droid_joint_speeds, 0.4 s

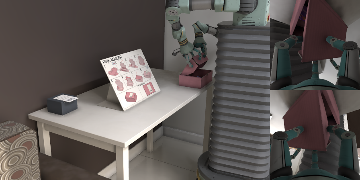R joints 23 42 -31 114 121 -119 -112, 344 -183 929, -23 48 -85, -94 -34 6, 72, tips 0 -44 147, 39 22 147, -38 21 147. L joints 91 12 -128 99 -68 38 17, 361 -45 927, -34 -41 -85, 83 -56 -6, 73, tips 0 44 146, 38 -22 147, -40 -21 147. Torso joints 492. Base. Camera -150 1988 1373, 40 -87 -30, -91 -42 0

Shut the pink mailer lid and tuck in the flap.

[-0.01, 0.00, 0.00, 0.01, -0.02, 0.01, -0.01, 0.52, 0.000, 0.000, 0.000, -0.003, 0.000, 0.000, 0.000, 0.002, 0.001, 0.00, 0.00, 0.00, 0.00, 0.00, 0.00, 0.01, 0.60, 0.000, 0.000, 0.000, 0.000, 0.000, 0.000, 0.005, -0.003, -0.002, 0.000, 0.000, 0.000, 0.000]
